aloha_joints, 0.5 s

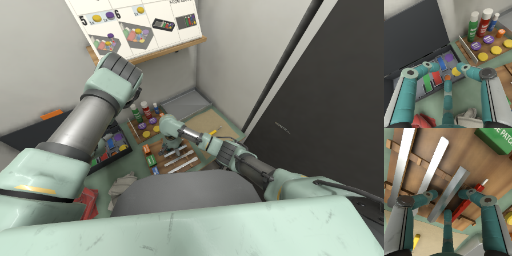R joints 40 -3 -62 75 74 -120 77, 442 64 837, 0 0 -100, 91 42 0, 48, tips 0 -32 147, 28 16 147, -28 16 146. L joints 93 -14 140 140 26 -109 7, 431 370 1014, 74 20 -65, 42 -89 20, 39, tips 0 28 147, 24 -14 146, -24 -14 146. Torso joints 509. Base. Head -5 55. Camera 98 -5 1532, 57 -5 -82, -9 -100 0
[1.631, -0.240, 2.441, 2.445, 0.448, -1.904, 0.118, 0.28, 0.000, 0.028, 0.147, 0.024, -0.014, 0.146, -0.024, -0.014, 0.146, 0.704, -0.052, -1.083, 1.303, 1.299, -2.091, 1.338, 0.34, 0.000, -0.032, 0.147, 0.028, 0.016, 0.147, -0.028, 0.016, 0.146, 0.509, 0.000, 0.000, 0.000, -0.087, 0.959]

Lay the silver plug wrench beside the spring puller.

[1.631, -0.240, 2.441, 2.445, 0.448, -1.904, 0.118, 0.28, 0.000, 0.028, 0.147, 0.024, -0.014, 0.146, -0.024, -0.014, 0.146, 0.701, -0.053, -1.085, 1.295, 1.286, -2.076, 1.326, 0.27, 0.000, -0.027, 0.147, 0.024, 0.014, 0.147, -0.024, 0.014, 0.146, 0.509, 0.000, 0.000, 0.000, -0.088, 0.958]
